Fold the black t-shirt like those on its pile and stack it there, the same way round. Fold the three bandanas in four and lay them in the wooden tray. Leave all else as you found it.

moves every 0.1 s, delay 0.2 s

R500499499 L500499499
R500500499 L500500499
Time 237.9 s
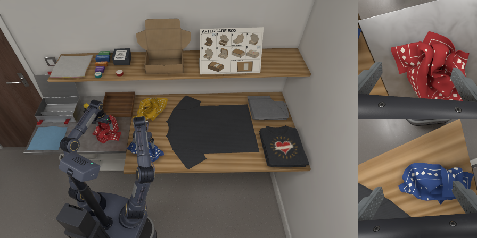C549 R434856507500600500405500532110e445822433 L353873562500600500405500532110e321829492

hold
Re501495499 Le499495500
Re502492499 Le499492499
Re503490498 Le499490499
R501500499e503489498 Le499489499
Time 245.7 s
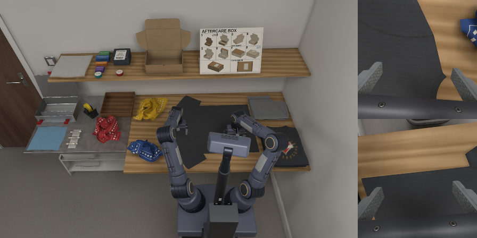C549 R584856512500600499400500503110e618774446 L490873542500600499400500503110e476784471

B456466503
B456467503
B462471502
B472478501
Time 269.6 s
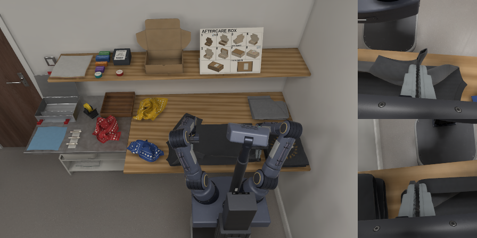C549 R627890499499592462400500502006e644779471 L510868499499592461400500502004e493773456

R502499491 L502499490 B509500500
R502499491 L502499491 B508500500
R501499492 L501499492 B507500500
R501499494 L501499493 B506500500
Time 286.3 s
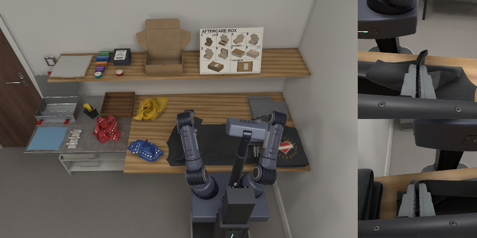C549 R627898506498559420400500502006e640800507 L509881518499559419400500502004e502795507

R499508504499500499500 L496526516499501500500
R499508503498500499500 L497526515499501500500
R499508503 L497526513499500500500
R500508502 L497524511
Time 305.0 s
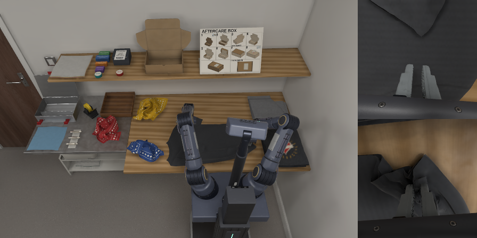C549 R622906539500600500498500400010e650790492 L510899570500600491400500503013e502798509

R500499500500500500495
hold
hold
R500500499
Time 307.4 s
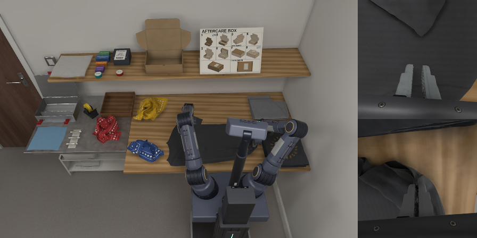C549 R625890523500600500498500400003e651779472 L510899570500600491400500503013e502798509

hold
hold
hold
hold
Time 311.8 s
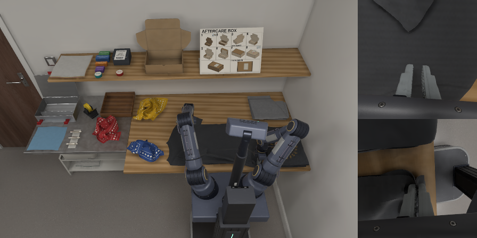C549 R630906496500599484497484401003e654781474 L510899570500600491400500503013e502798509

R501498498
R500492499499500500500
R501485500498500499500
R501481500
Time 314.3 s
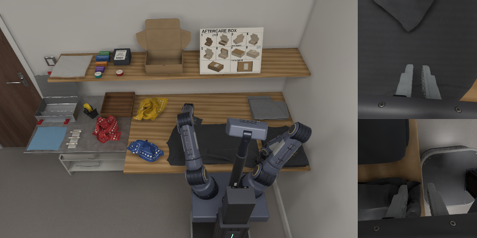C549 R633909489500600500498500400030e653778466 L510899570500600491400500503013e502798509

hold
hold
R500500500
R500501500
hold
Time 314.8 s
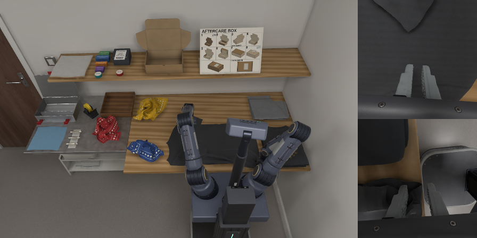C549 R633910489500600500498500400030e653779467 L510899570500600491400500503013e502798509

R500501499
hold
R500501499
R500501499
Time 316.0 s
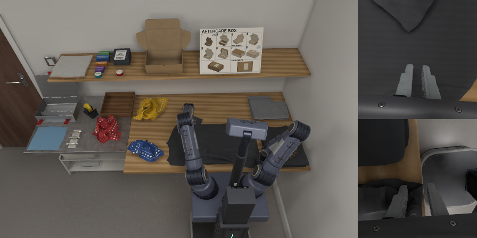C549 R633910489500600500498500400025e654779468 L510899570500600491400500503013e502798509

R500501499500500500490
R500501499500500500490
R500501499
hold
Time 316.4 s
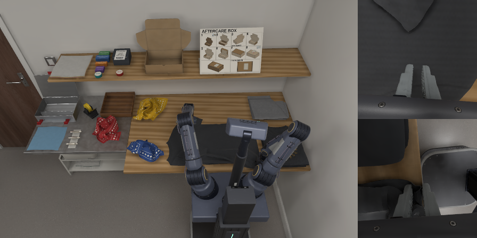C549 R633911489500600500498500400012e654779469 L510899570500600491400500503013e502798509

R500501499500500500496
hold
R500500499500500500496
hold
R500501499
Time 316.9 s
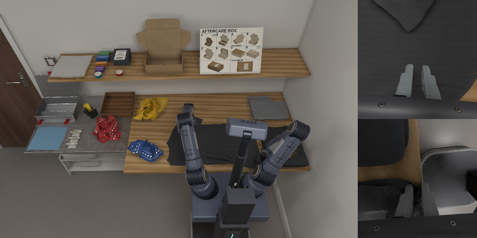C549 R633911489500600500498500400012e654779469 L510899570500600491400500503013e502798509

hold
R500501499500500500495
hold
R500500499
hold
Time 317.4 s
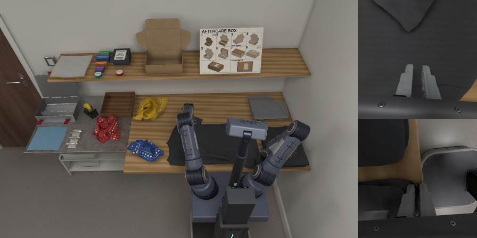C549 R633911489500600500498500400007e654779469 L510899570500600491400500503013e502798509

hold
hold
hold
R500501499
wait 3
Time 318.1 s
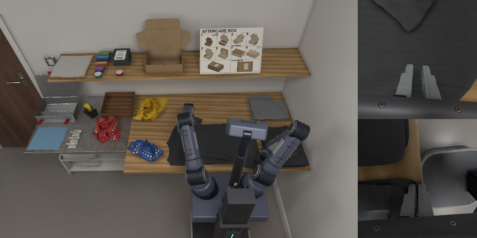C549 R633911489500600500498500400003e654779469 L510899570500600491400500503013e502798509

hold
R501498498498500500500
R501497496496500499500
R501495493494500498500
R501492491492500498500
R501490489489500498500
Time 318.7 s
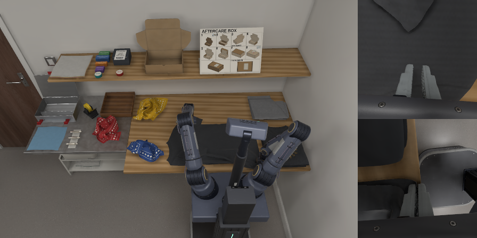C549 R633910488500600496498496400003e654779469 L510899570500600491400500503013e502798509

R500490487487500498500
R500491486486500498500
R500492487486500498500
R500494489487500498500
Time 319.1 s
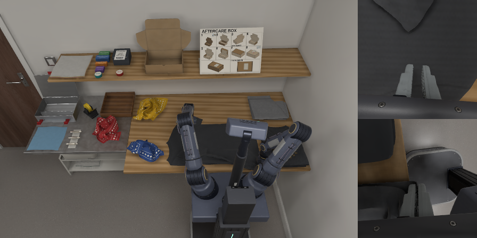C549 R633906484500598480498480402003e655779467 L510899570500600491400500503013e502798509

R500496490489500498500
R500497492492500498500
R500498495494500498500
R500499497
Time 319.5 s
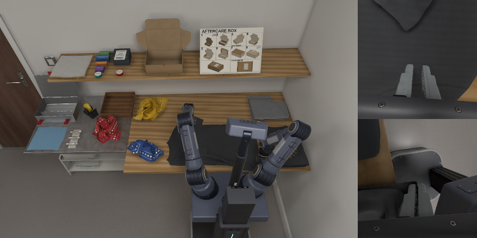C549 R632904480499593463498463407003e656781471 L510899570500600491400500503013e502798509

hold
hold
hold
hold
hold
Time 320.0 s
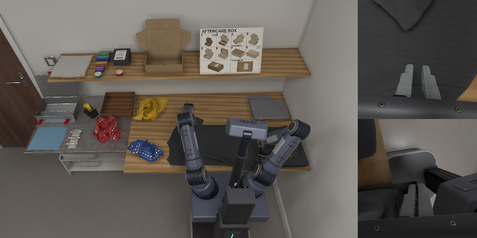C549 R631904479499591459498459409003e656782473 L510899570500600491400500503013e502798509

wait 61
R500497500
R500494502501500501500
R500490505503500501500
R500488508504500501500
R499486512504500501500
R499486515504500501500
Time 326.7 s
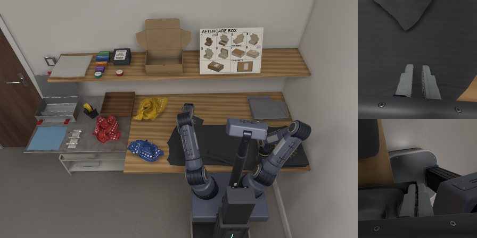C549 R632902480499592461498461408003e655780470 L510899570500600491400500503013e502798509

R499488517
R499490518
R498491520
R498493521
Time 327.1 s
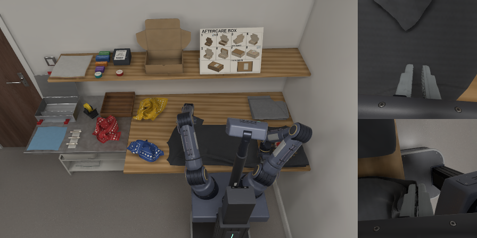C549 R633896486499594466498466406003e654778464 L510899570500600491400500503013e502798509

R498497521498500499500
R498501520496500499500
R498505520495500499500
R498507520494500499500
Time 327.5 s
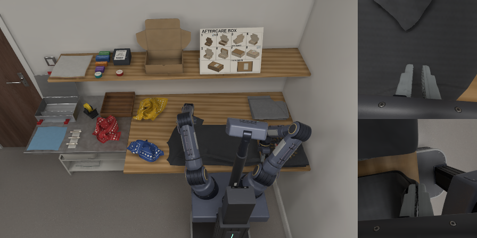C549 R634893496499594465498465406003e655780469 L510899570500600491400500503013e502798509

R498510519494500499500
R498512518494500498500
R498513515493500498500
R498514513492500498500
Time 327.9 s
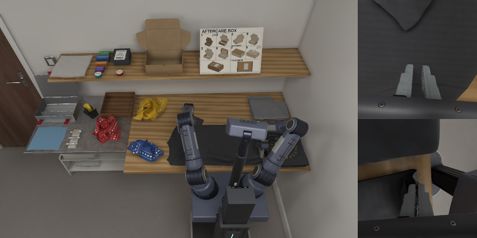C549 R635896505498590457498457410003e656786481 L510899570500600491400500503013e502798509

R499515510493500499500
R500514507494500499500
R500510504496500499500
R500507503
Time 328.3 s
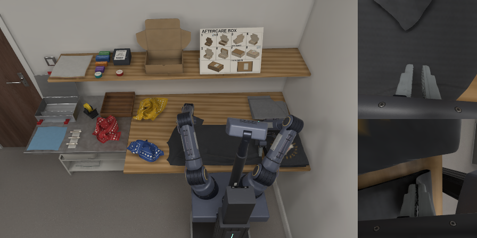C549 R635903511498584447498446416003e657795493 L510899570500600491400500503013e502798509

R500503501499500500500
R500501500
hold
hold
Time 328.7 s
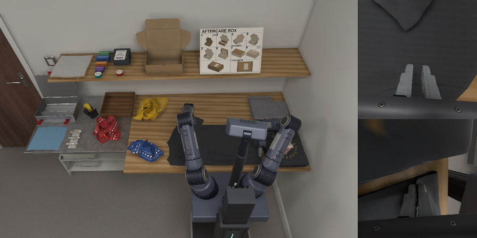C549 R636906512498582443498443418003e657799498 L510899570500600491400500503013e502798509

R500499499500500500510
R500499499500499500517
R499498499
R499497500500500500523
R498494506501500500500
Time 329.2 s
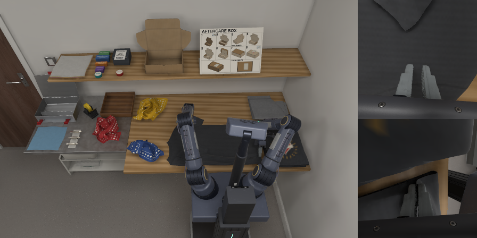C549 R636906512498582443498443418003e657799498 L510899570500600491400500502013e502798509

R497491513503500500508
R495489520505500501500
R495488525507500501500
R495487526509500501500
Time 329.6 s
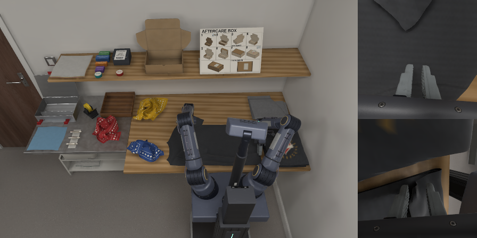C549 R636904517499584445498445416027e656799498 L510899570500600491400500503013e502798509

R495487524510500502503
R495489524511500502500
R496491524511500502500
R495493525511500502500
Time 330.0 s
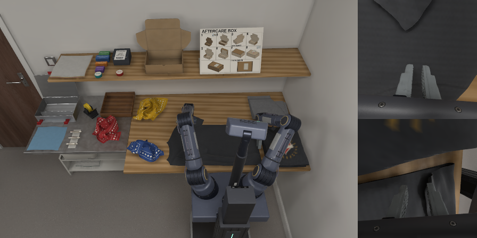C549 R636898528499590457498457410030e655796496 L510899570500600491400500503013e502798509

R495495526510500502500
R495497526509500502500
R495497525509500502503
R495497526510500502500
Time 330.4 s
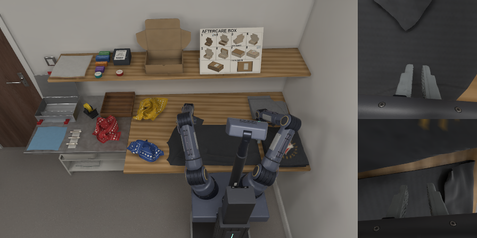C549 R636896539500596471498471404030e654794494 L510899570500600491400500503013e502798509

R495498526510500502504
R496499523509500501500
R496498520507500501500
R497498514505500501500
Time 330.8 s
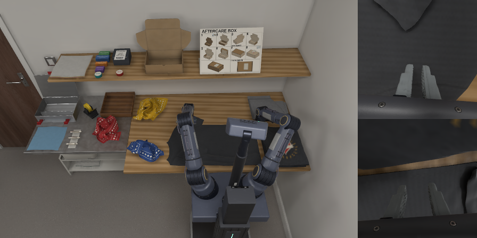C549 R636895551500599484498484401034e654795496 L510899570500600491400500503013e502798509

R498499509504500501500
R499500504
hold
hold
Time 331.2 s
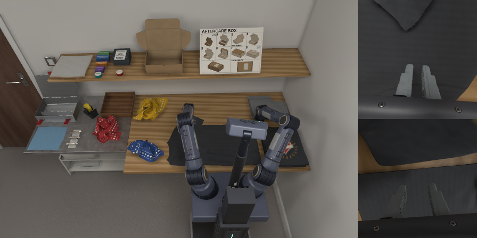C549 R637895557500600491498491400034e654796497 L510899570500600491400500503013e502798509

hold
R500499503 L499499504501500500500
R499499508501500500500 L498499510503500501504
R497500514 L496499518505500501500
R496500519502500500500 L495499525507500501508
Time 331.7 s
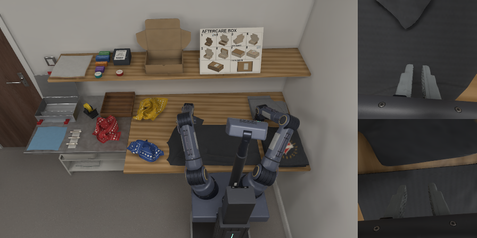C549 R637895558500600492498492400034e653796497 L510899571500600492400500502013e502798509

R496501523 L494500531509500501500
R496501525502500500500 L493500535510500502506
R495502525503500501500 L492499536511500502500
R495502524503500501500 L492499536511500502503
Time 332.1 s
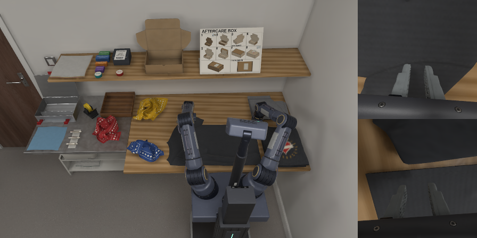C549 R637896567500600493498493400034e652800502 L510899583500600503400500502025e503802512

R496503521503500500500 L493499534511500502500
R496504519503500500500 L494499533511500502504
R497505517 L494498532511500502500
R497506515502501501500 L494500531511500502500
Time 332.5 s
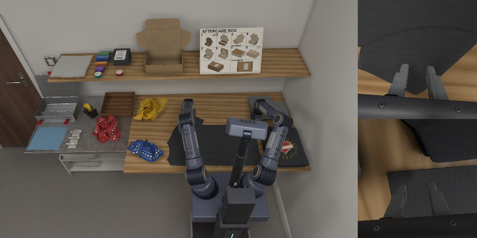C549 R637897578500600497498497400034e650806507 L510899599501598519400500503032e504807516

R497510513 L494505531509500502500
R498515511501500500500 L494511529506500501500
R498519509 L495516525504500501500
R499519506 L496518519503500501500
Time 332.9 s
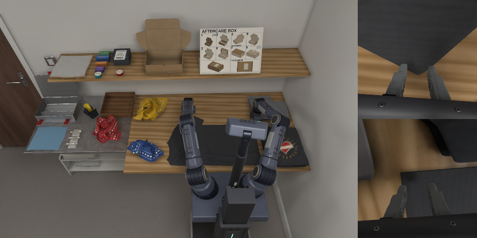C549 R637901584500600499497499400034e649811512 L510901613501595532400500503032e505814520

R499515503 L498514513
R500509501 L498509508502500500500
R500504500 L499504504
hold
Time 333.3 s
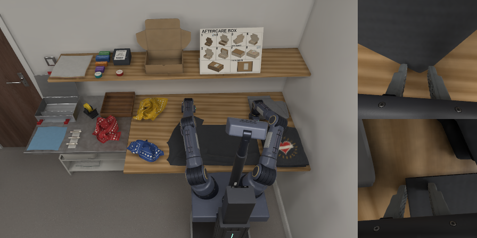C549 R637908587500600499497499400034e648818516 L511907621501594535400500503032e507827526

hold
R500499499
R500500499 L500499498
R500503500 L500502496
R500505500 L501505494
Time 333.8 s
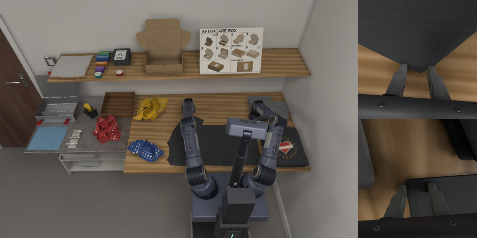C549 R637909587500600500497500400034e647819516 L511908622501593536400500503032e508829526

R500505500 L501505495
R500503499 L500503498
R500503499 L500503499
L500504500
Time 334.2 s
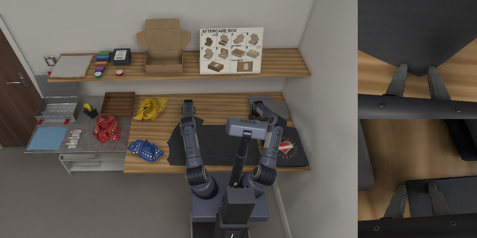C549 R638911588500600500497500400034e647820517 L510910621501593536400500503032e507827526

hold
hold
hold
hold
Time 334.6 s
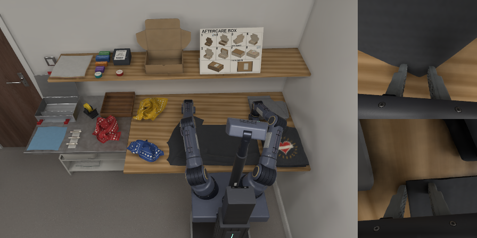C549 R638911588500600499497499400034e647820517 L510910621501593536400500503032e507828526

hold
R500503498501500500491 L500503498500500500492
R500503497
R500503496500500500490 L500503499499500500490
R501502495
R501502496500500500490 L500503499500500500490
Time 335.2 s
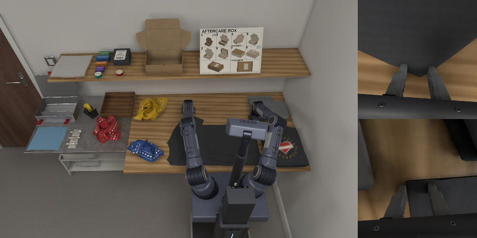C549 R637911587500600500497500400031e647820517 L510910621501593536400500503032e507828526

R501502496 L501503498500500500490
R500503496501500500493 L501503498500500500491
R501502496 L500503498499500500495
R501502496500500500495
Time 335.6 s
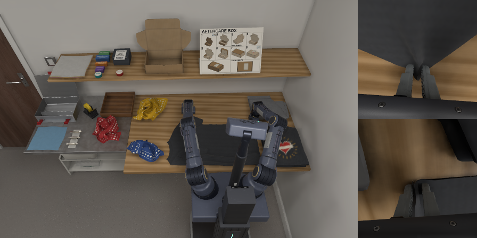C549 R637911586500600500497500400008e648819516 L511910621501593536400500503009e507828526

R501503495 L500503498500500500495
hold
L500504498
R500502497
